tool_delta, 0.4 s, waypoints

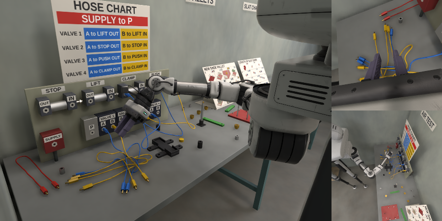R -161 359 696, -57 70 -43, -59 1 81, 27. Base. Camera 504, 1 36 93, 100 -2 0

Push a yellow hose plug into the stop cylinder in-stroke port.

R496465519542499458500
